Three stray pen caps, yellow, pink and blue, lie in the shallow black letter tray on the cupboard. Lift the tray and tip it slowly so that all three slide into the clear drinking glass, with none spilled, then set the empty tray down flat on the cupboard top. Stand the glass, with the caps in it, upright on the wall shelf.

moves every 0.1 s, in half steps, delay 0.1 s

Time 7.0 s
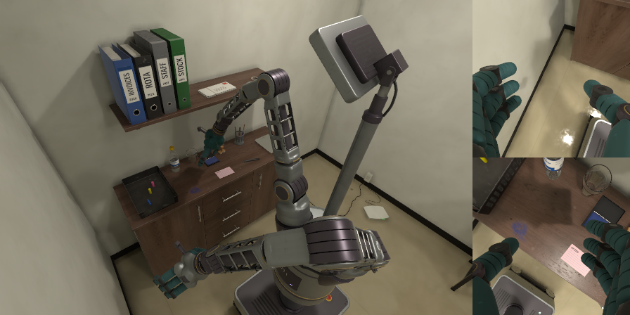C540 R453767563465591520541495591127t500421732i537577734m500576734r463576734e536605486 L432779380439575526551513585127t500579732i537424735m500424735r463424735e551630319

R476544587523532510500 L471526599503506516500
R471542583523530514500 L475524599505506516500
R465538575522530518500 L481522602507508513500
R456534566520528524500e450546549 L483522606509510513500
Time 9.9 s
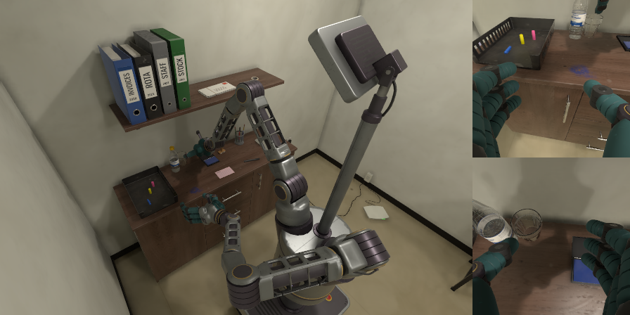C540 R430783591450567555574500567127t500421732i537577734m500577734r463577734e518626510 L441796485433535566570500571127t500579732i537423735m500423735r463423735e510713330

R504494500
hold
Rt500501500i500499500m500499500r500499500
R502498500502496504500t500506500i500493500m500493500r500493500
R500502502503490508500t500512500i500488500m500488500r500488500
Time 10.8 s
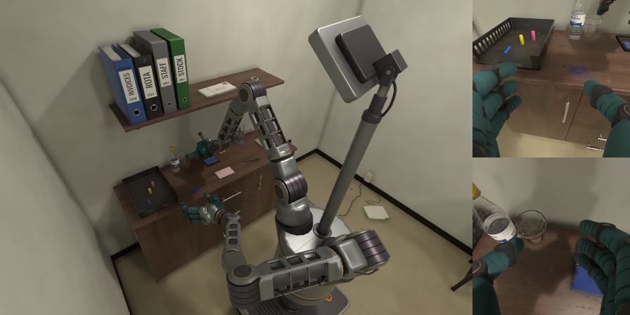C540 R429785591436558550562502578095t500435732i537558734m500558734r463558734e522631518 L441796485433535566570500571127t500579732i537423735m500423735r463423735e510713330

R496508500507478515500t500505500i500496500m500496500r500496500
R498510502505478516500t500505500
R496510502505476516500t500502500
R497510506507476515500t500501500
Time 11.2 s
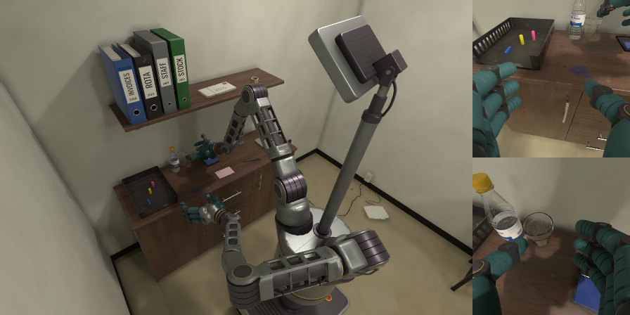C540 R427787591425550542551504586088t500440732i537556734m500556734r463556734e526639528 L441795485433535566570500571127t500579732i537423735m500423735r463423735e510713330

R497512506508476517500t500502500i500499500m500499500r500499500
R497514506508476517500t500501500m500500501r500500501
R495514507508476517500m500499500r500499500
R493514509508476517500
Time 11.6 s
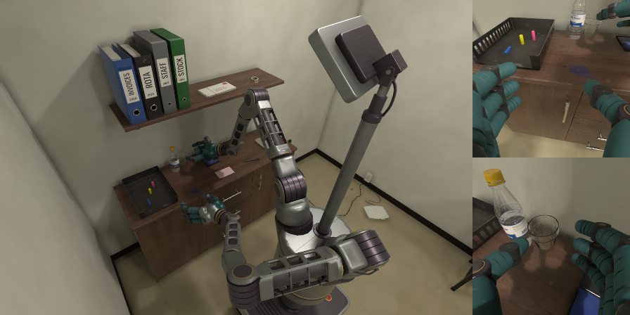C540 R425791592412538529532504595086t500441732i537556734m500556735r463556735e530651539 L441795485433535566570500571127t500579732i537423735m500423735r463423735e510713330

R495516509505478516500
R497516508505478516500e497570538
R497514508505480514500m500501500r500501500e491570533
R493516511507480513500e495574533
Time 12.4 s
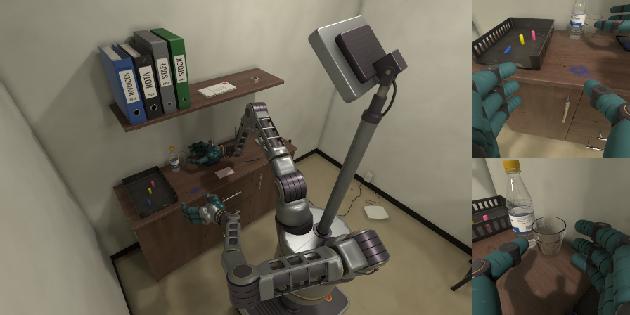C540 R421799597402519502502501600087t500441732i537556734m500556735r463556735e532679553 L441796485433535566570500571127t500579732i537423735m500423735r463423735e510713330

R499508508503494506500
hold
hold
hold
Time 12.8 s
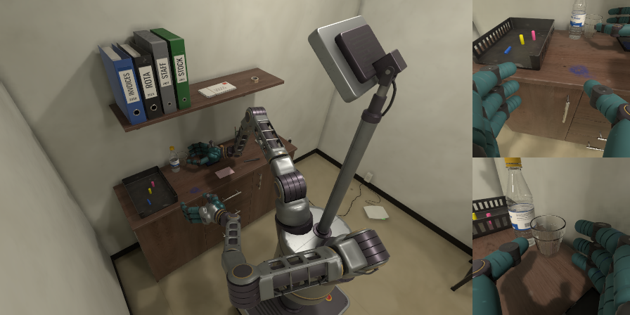C540 R420800597402518501501500600087t500441732i537556734m500556735r463556735e532684554 L441795485433535566570500571127t500579732i537423735m500423735r463423735e510713330

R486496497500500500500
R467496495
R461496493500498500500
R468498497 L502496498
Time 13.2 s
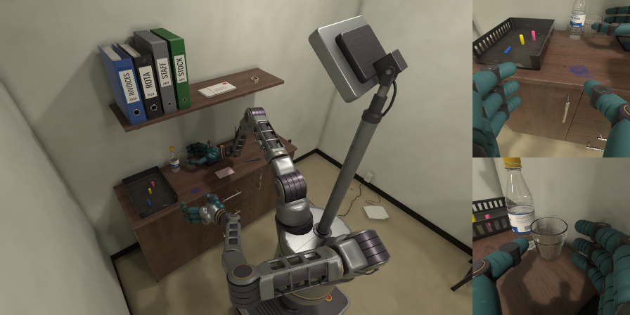C540 R414800596402518499499500600087t500441732i537556734m500556735r463556735e529685554 L441796485433535566570500571127t500579732i537423735m500423735r463423735e510713330

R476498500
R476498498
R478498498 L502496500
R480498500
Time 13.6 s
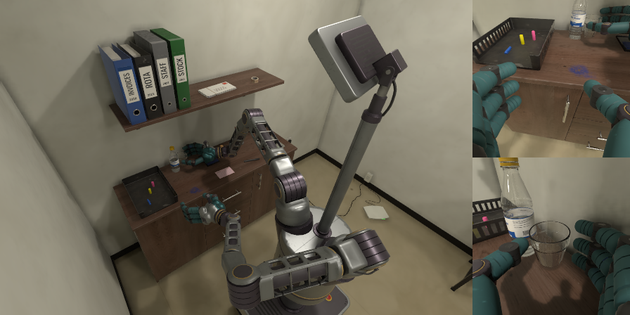C540 R408801596402518499499500600087t500441732i537556734m500556735r463556735e526687553 L441795485433535566570500571127t500579732i537423735m500423735r463423735e510713330

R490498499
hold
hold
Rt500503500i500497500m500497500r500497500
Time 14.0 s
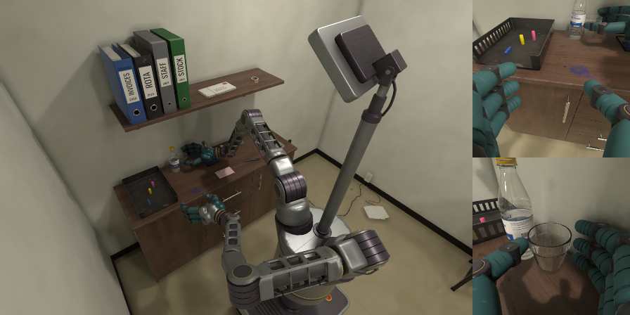C540 R407801596402518500500500600087t500441732i537556734m500556735r463556735e526687553 L441795485433535566570500571127t500579732i537423735m500423735r463423735e510713330

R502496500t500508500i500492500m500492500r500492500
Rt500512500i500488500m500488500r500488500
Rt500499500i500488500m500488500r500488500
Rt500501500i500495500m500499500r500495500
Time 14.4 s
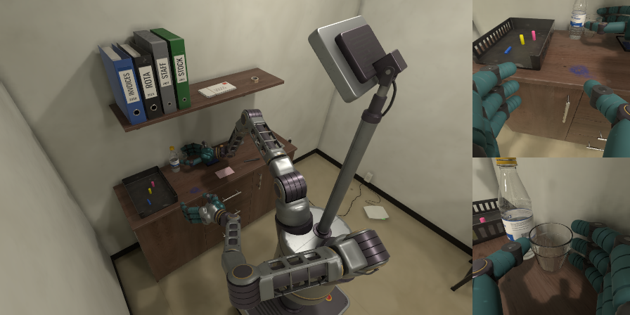C540 R407801596402518500500500600078t500444732i537543735m500550735r463544735e525687553 L441795485433535566570500571127t500579732i537423735m500423735r463423735e510713330

Rt500511498i500499499m500494498r500499499
Rt500524495i500495498m500491497r500495498
Rt500532492i500490497m500485497r500490497
Rt500528493m500481497
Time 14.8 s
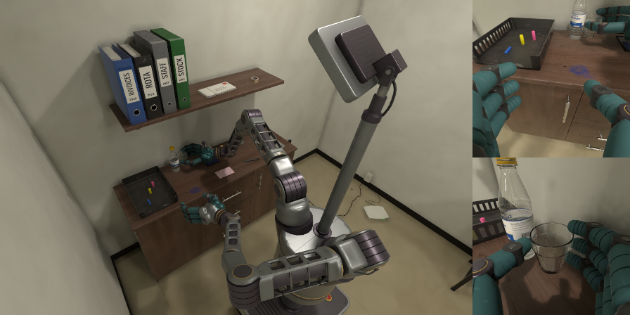C540 R407801596402518500500500600075t500450731i537539733m500553735r463545734e525687553 L441795485433535566570500571127t500579732i537423735m500423735r463423735e510713330

Rt500527493i500492499m500476496r500485497
Rm500475495r500484497
hold
hold
R504490500
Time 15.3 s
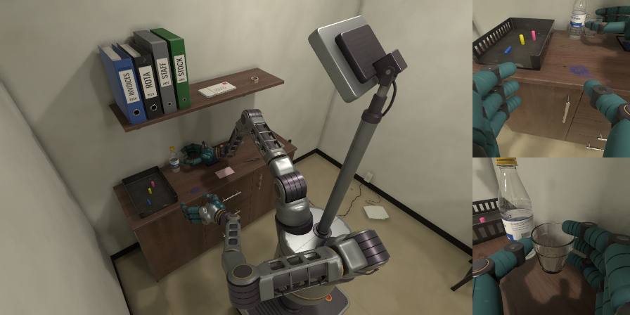C540 R407801596402518500500500600075t500451731i537531732m500554735r463545734e526687553 L441795485433535566570500571127t500579732i537423735m500423735r463423735e510713330

R508486499
R518478496
R530474493
R543470492
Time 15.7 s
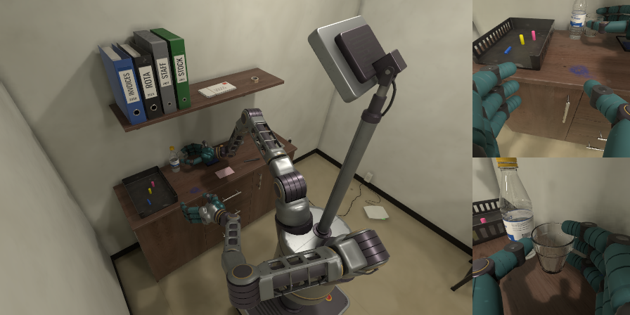C540 R410799596402518500500500600075t500451731i537531732m500554735r463545734e527683553 L441795485433535566570500571127t500579732i537423735m500423735r463423735e510713330

R555472487
R561474466500502502500
R561476442500508502500e526462496
R558478427500510502500
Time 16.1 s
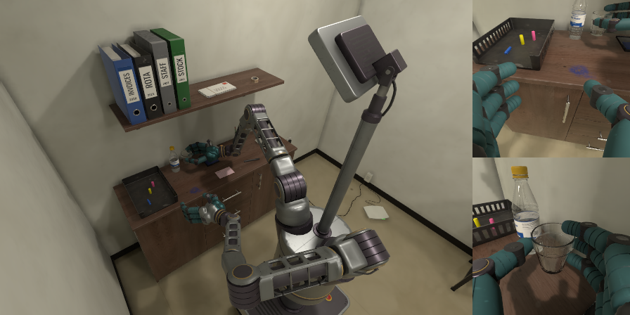C540 R421795591402518503503499600075t500451731i537531732m500554735r463545734e532674551 L441795485433535566570500571127t500579732i537423735m500423735r463423735e510713330

R551480421498510502500e501466488
R547486421498508502500e480474484
R541492422498508502500e483484487
R539498420500508502500
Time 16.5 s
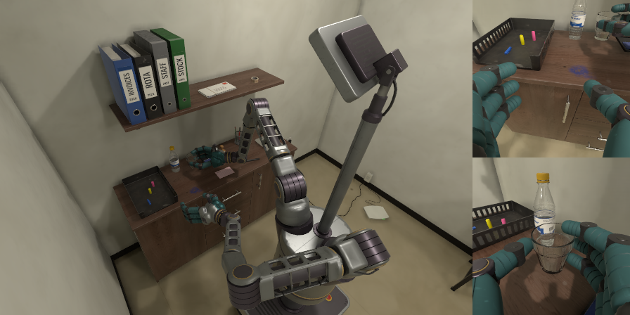C540 R431792576402518513513499599075t500451731i537531732m500554735r463545734e531665547 L441795485433534566570500571127t500579732i537423735m500423735r463423735e510713330

R537502418498508502500
R537506416498508502500
R531512423498508502500
R512520451
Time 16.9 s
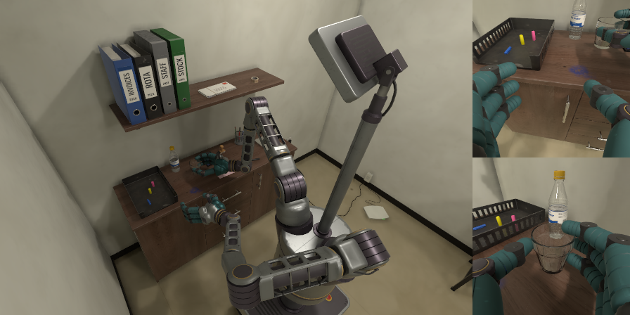C540 R440793558404518522523499597075t500451731i537531732m500554735r463545734e530666547 L441795485433535566570500571127t500579732i537423735m500423735r463423735e510713330

R492524483
R488522503
R496516502
R502506500
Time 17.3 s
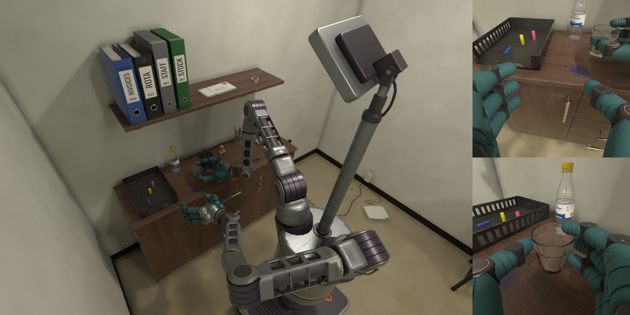C540 R438798556404517522522500598075t500451731i537531732m500554735r463545734e529672550 L441796485433535566570500571127t500579732i537423735m500423735r463423735e510713330

R502500498
R502498500
R502498500
hold
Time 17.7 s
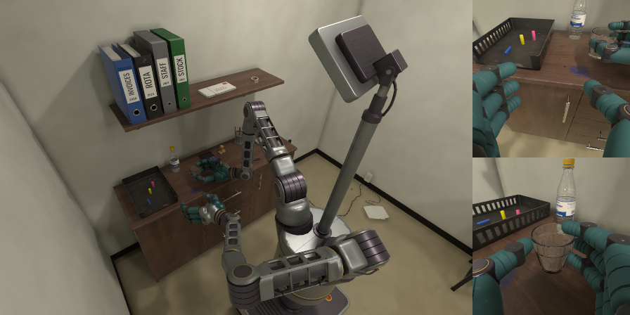C540 R438799556404518521522500598075t500451731i537531732m500554735r463545734e529673550 L441795485433535566570500571127t500579732i537423735m500423735r463423735e510713330

hold
hold
R502500500
R502504500
R504508500
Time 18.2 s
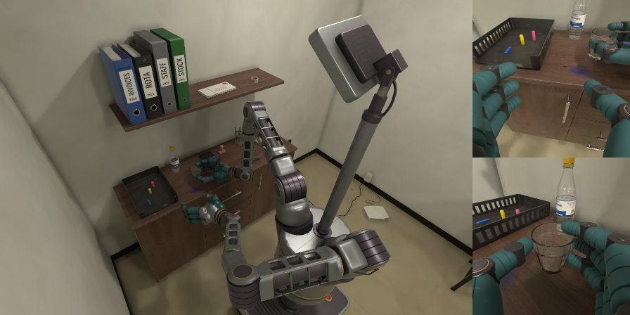C540 R438800556404518521522500598075t500451731i537531732m500554735r463545734e528674550 L441795485433535566570500571127t500579732i537423735m500423735r463423735e510713330

R504506498
R502494500
R502494500
hold
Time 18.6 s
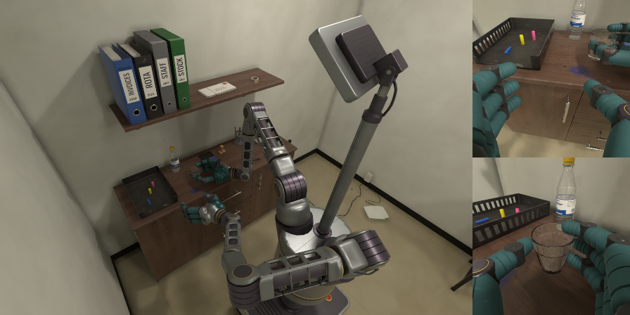C540 R438801556404518521522500598075t500451731i537531732m500554735r463545734e528674550 L441795485433535566570500571127t500579732i537423735m500423735r463423735e510713330

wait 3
Rt500521495m500479496r500487497
Rt500508499m500492499r500495499
Rt500499500m500501500r500501500
Rt500499500i500502500
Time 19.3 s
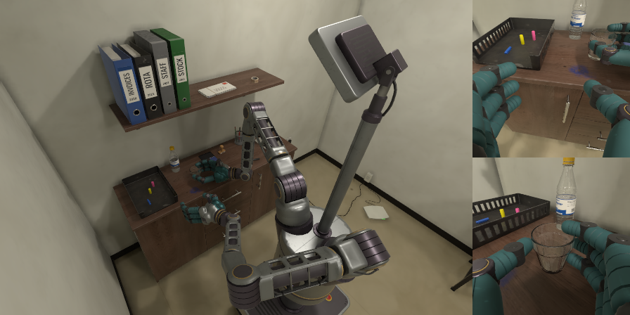C540 R438801556404518521522500598078t500449732i537531732m500555735r463546734e528674550 L441795485433535566570500571127t500579732i537423735m500423735r463423735e510713330

Rt500499500i500503500m500502500r500502500
Rt500499500i500504500m500502500r500502500
Rt500495500i500507501m500505500r500506500
Rt500488500i500520502m500509500r500511500
R502498500t500485500i500524502m500509499r500512500
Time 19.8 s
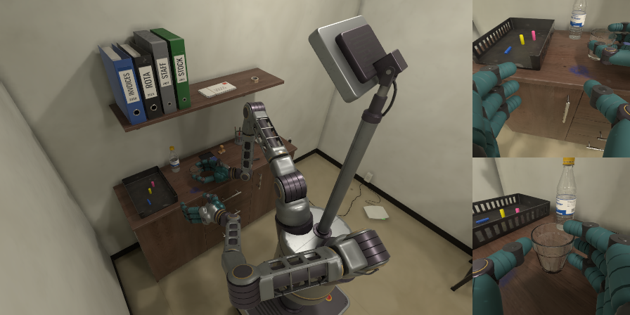C540 R438801556404518521522500598084t500446732i537537732m500559735r463550734e528674550 L441795485433535566570500571127t500579732i537423735m500423735r463423735e510713330

Rt500492500i500519501m500505499
Ri500510501m500500499
Ri500505501m500497500
Rt500498500i500505500m500499500r500504500
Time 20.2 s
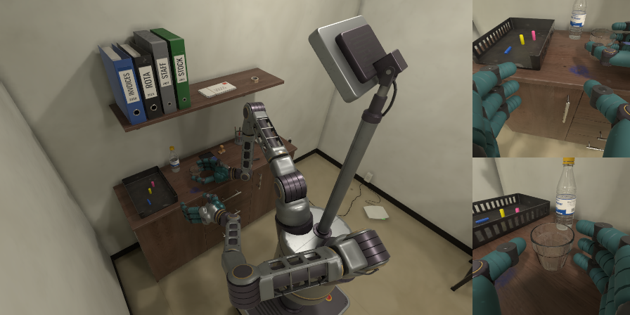C540 R438801556404518521522500598101t500436732i537559734m500565734r463560734e528674550 L441795485433535566570500571127t500579732i537423735m500423735r463423735e510713330

R506496497t500492500i500510500m500506500r500509500
R508494497r500509500
R516492497m500505500
R524492496
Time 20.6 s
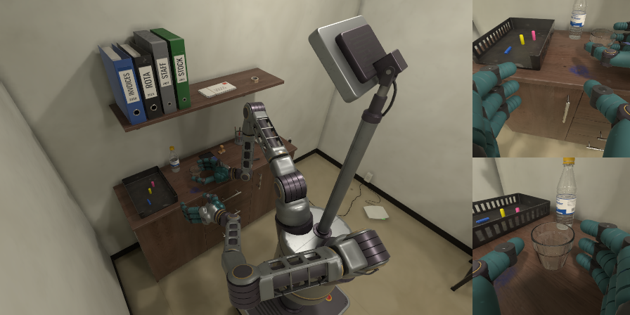C540 R439801555404518521522500598112t500429732i537569734m500569734r463569734e529674550 L441795485433535566570500571127t500579732i537423735m500423735r463423735e510713330

R539490492
R555488489
R571484486
R573480481t500498500i500502500m500502500r500502500e500492498
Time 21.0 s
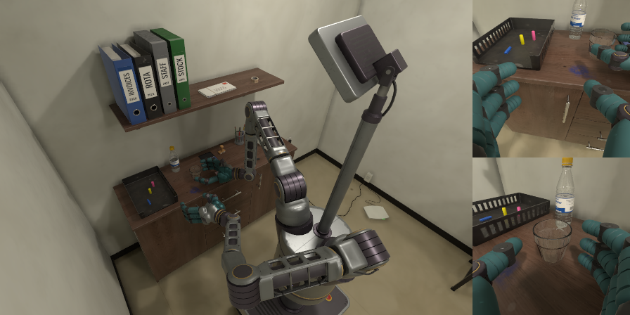C540 R448799554404518522522500598113t500428732i537569734m500569734r463569734e533672551 L441795485433535566570500571127t500579732i537423735m500423735r463423735e510713330

R533464483497496494500t500492500i500508500m500508500r500507500e475450470
R476444484495492486500t500487500i500513500m500513500r500513500
R445430487492490481500t500483500i500516500m500516500r500516500 L503496508
R444426485492492479500t500482500i500517500m500517500r500518500 L502494526
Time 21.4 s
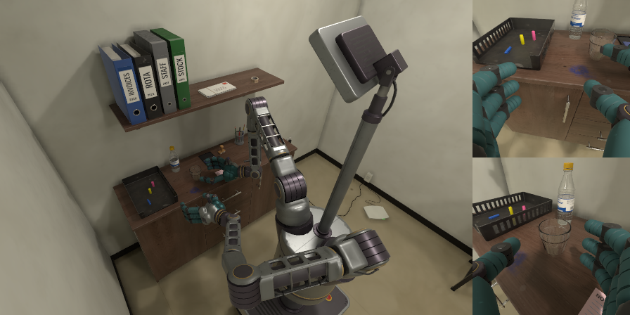C540 R449790550405526517518502598137t500417732i537581735m500582735r463582735e528655541 L441795485433534566570500571127t500579732i537423735m500423735r463423735e510713330

R446426483494492476500t500483500i500518500m500517500r500518500 L504494544500502500500
R440430477494492474500t500484500i500518500m500517500r500517500e499380398 L505494558500502498500
R429436472494494472500t500485501i500515500m500515500r500517500e505390395 L506494566
R418448463491496469500t500480500i500510501m500518500r500515500 L510494571
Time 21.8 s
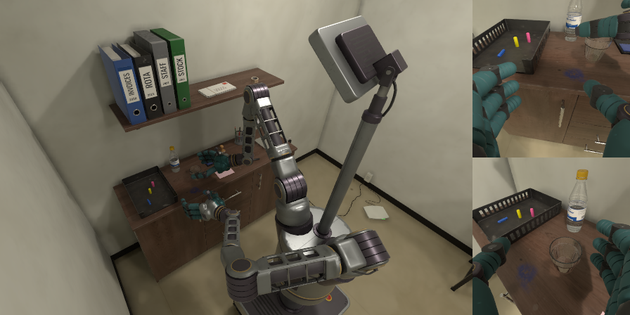C540 R436777546410543510514505599178t500397732i537604735m500603735r463605735e528629520 L441795497435535567571499570127t500579732i537423735m500423735r463423735e507713340

R410462454491498465500i500513500m500513500 L512494569498500500500
R403476448491500463500t500490500r500507500 L514494569
R399490447491506463500t500495499 L517492573
R397502449493510465500r500502500 L517492575
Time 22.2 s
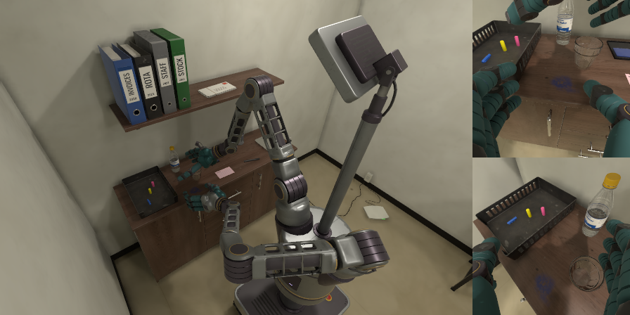C540 R418773537422563506515509598202t500382732i537617735m500617735r463616735e526617503 L443795509435536567571499570127t500579732i537423735m500423735r463423735e505712355

R397512451493514465500 L519492573
R412516462495516470500 L517494559
R436516476496514480500 L514494543500500502500
R452514484497512486500 L511492529
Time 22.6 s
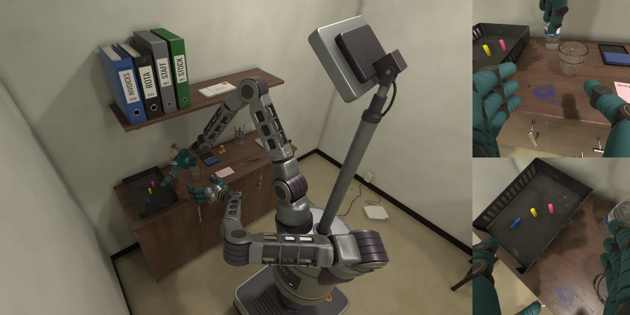C540 R397778528441580510529510595202t500380732i537617735m500616735r463617735e517620501 L446794524434535566571500570127t500579732i537423735m500423735r463423735e505712368

R459514490497510488500 L513494529
R457514486497510490500e436526478 L511494529
R457516492499514490500e431524464 L509496531
R453512488499516490500e430526462 L511494533500498500500
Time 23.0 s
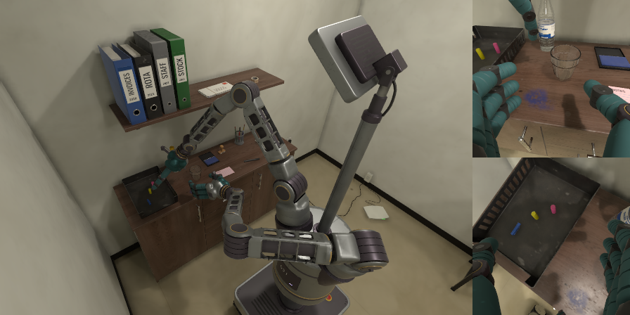C540 R390781526449585511536509593202t500380732i537617735m500616735r463617735e507624497 L447794529434535567571500570127t500579732i537423735m500423735r463423735e505712373

R455512490501516488500 L513496533
R455510488499520488500 L513494537
R444506481499526486500 L514494539500500502500
R437500472501532486500 L511492533
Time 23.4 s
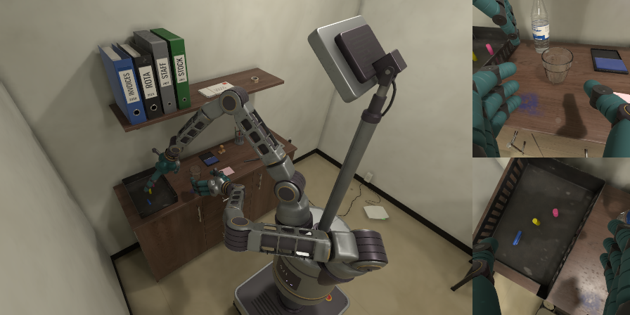C540 R378784524461591517552507585202t500380732i537617735m500616735r463617735e494630490 L450793538434535566570500571127t500579732i537423735m500423735r463423735e506713381

R443492467501532488500 L508494517
R455490464503532490500
R465494467503532492500e442542459
R473504468502528496500e449542466
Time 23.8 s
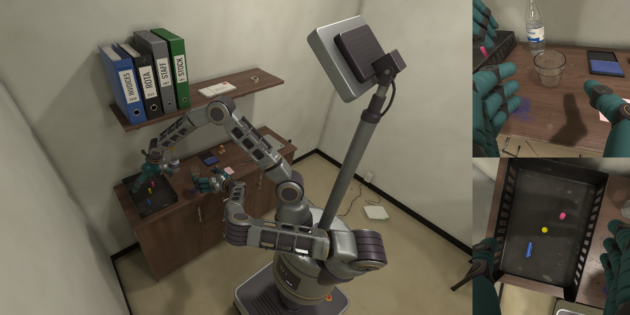C540 R368783517475594524571501570202t500380732i537617735m500616735r463617735e482637480 L450793540433535566570500571127t500579732i537423735m500423735r463423735e507713384

R482516480502524498500
R489522485500518500500
R493522491500512502500
R500514498500506502500
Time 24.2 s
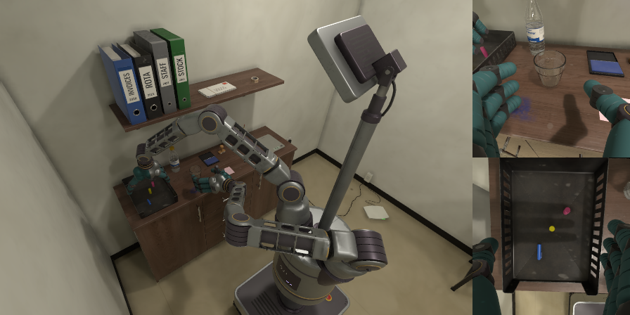C540 R365787514481594528581499559202t500380732i537617735m500616735r463617735e475643475 L450793540433535566570500571127t500579732i537423735m500423735r463423735e507713384

R502504498
hold
hold
R502496500
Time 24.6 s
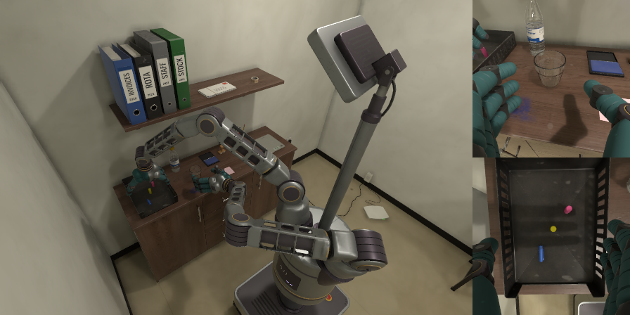C540 R365789513480594528582500558202t500380732i537617735m500616735r463617735e475644475 L450793540433535566571500571127t500579732i537423735m500423735r463423735e507713384

Rt500499499i500502499m500502499r500501499
Rt500491495i500510495m500510495r500510495
Rt500480487i500521488m500521488r500521488
Rt500474481i500519488m500526484r500522487
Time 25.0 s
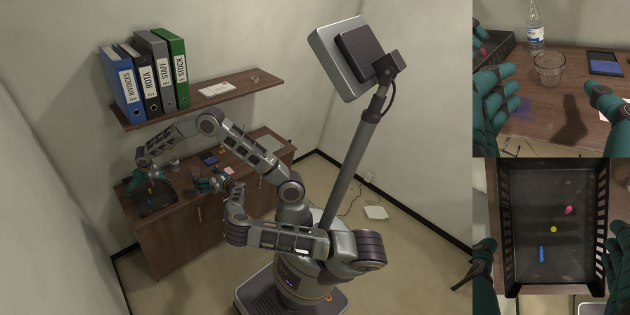C540 R365789513480594528582500558202t500368724i537631727m500631727r463631727e475644475 L450793540434535566571500571127t500579732i537423735m500423735r463423735e507713384

Rt500476481i500519487m500520486r500520486
Rt500484487i500514489m500513490r500513490
Rt500493494r500508494
hold
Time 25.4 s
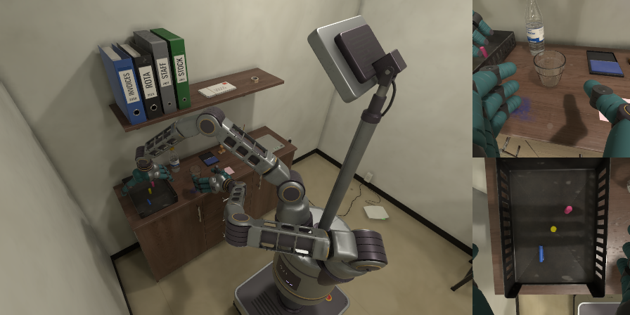C540 R365789514480594528582500558202t500350709i537647716m500647715r463647716e475644475 L450793540434535566571500571127t500579732i537423735m500423735r463423735e506713384

hold
L489504509t500494500i500505500m500505500r500505500
L474512520
L461520534
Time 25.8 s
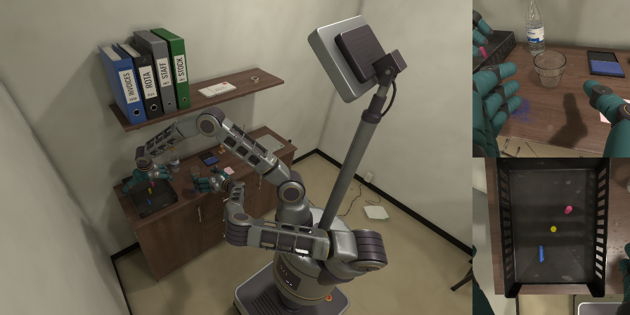C540 R365789513480594528581500558202t500350709i537647715m500648715r463648715e475644475 L447795543434535566571500571120t500575732i537427735m500427735r463427735e507714386

L455520540i500503500m500503500r500503500
L455520540
L459516536i500502500m500502500r500502500
L465516533t500497500i500502500m500502500r500502500
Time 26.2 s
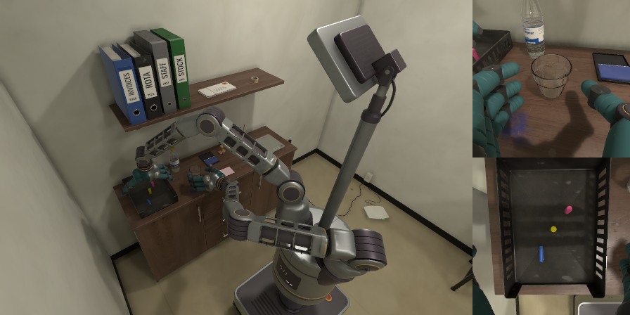C540 R364789513480594528581500558202t500350709i537647715m500648715r463648715e475644475 L437800552434535566571500571115t500573732i537429735m500429735r463429735e509719395

L467514533t500499500i500501500m500501500r500501500
L474510528t500497500i500502500m500502500r500502500
L482506520t500500499i500500499m500500499r500500499
Li500500499m500500499r500500499
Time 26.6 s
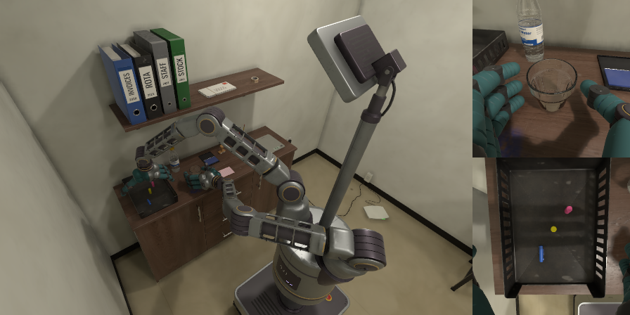C540 R364789514480594528581500558202t500350709i537647715m500648715r463648715e475644475 L432803557434535566571500571112t500571732i537431735m500431735r463431735e512723402

Lt500501500i500499500m500499500r500499500
hold
L502496500t500497500i500504500m500504500r500504500
Lt500491500i500510500m500510500r500510500
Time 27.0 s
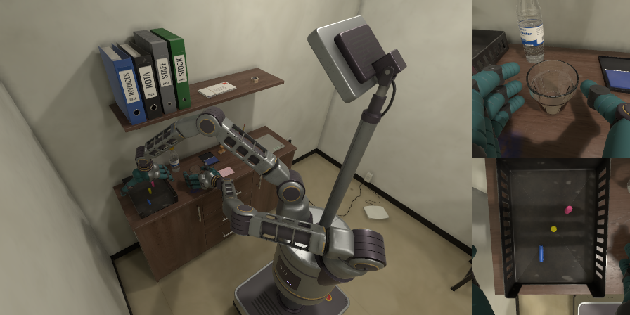C540 R364789513480594528581500558202t500350709i537647715m500648715r463648715e475644475 L431803557434535566571500571110t500571732i537432734m500432734r463432734e512723403

Lt500488500i500512500m500512500r500512500
Lt500488500i500512500m500512500r500512500
Lt500488500i500512500m500512500r500512500
Lt500488500i500512500m500512500r500512500
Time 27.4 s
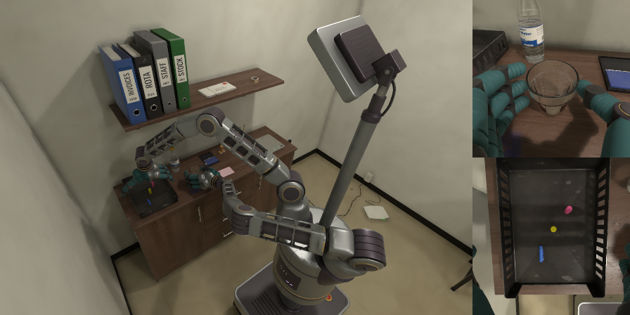C540 R364789513480594528581500558202t500350709i537647715m500648715r463648715e475644475 L431803557434535566571500571082t500557732i537447734m500447734r463447734e512723403

Lt500488500i500512500m500512500r500512500
Lt500488500i500511500m500511500r500511500
Lt500497499i500501500m500501500r500501500
Lt500490497i500503499m500503499r500502499
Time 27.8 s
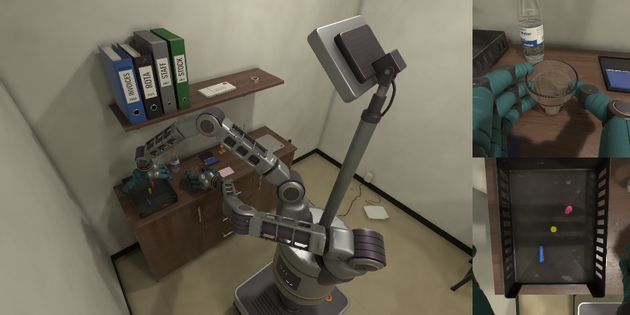C540 R364789513480594528581500558202t500350709i537647715m500648715r463648715e475644475 L431803557434535566571500571068t500550732i537454735m500454735r463456734e512723403

Lt500480494i500509497m500509497r500506498
Lt500474492i500513496m500514496r500510497
Li500513497
Lt500474493i500516497m500517497r500512498
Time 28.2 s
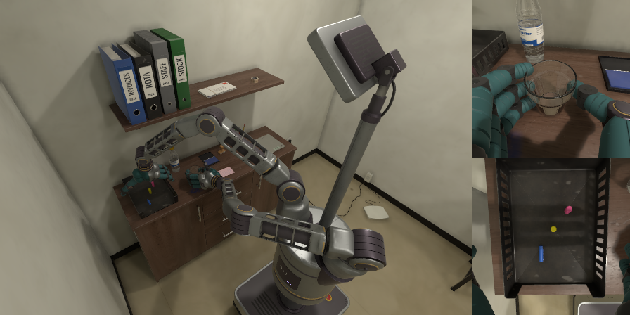C540 R364789513480594528581500558202t500350709i537647715m500648715r463648715e475644475 L431803557434535566571500571064t500546730i537455734m500454734r463458734e512723403

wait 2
L513482491i500516497
L522468478e490488479
L527458461502500500500
L527458447504500500500
